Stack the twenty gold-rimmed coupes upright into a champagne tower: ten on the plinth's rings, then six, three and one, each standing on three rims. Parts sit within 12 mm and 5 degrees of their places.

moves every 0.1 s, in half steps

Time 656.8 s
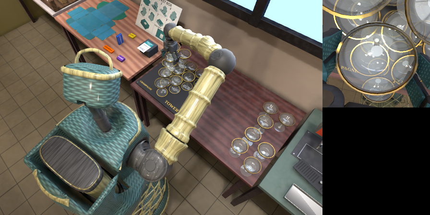C558 R511765515500600501572500430106e563670413

hold
hold
hold
R498486501
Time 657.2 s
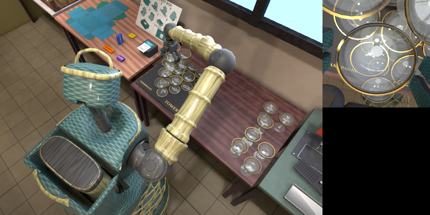C558 R511765515500600501572500430111e563670413

R500470500
R506452491
R516446481
R536450461500496500500
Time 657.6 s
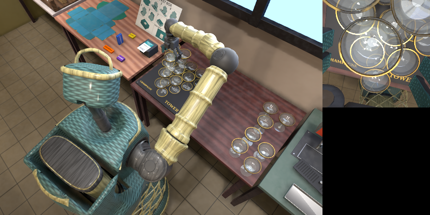C558 R512756514500600501572500430112e565665410

R553468440500494500500
R568484424500492500500
R575496416500490500500
R575506416497490500500
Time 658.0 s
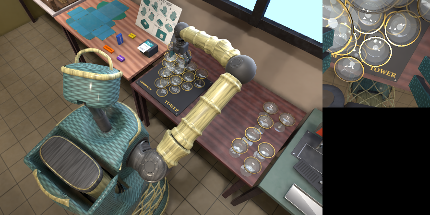C558 R526752499500600502576501435111e577661394

R573514418497490500500
R573520418498490501500
R575522416500490500500
R574520419499490498500
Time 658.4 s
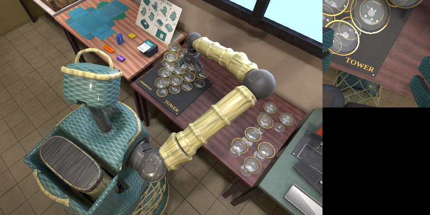C558 R542756481500600502580501440112e591662376

R573522420497488500500
R572522419497488500500e552526413
R575524416499490498500e549526408
R573522418500490500500
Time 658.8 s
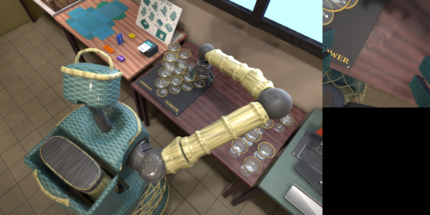C558 R560761461501600501586500448111e602666357

R572522419498490501500
R572522419497490500500
R573522420499490498500
R572520419500490500500
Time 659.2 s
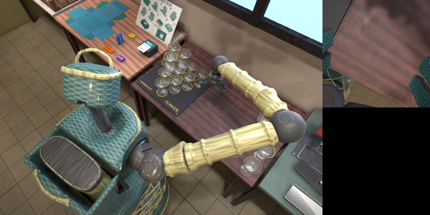C558 R576766444500600501589500455111e610672336

R573522418499490498500
R573522418499490498500
R573522420497490500500e515542404
R572522419497490500500e512548403
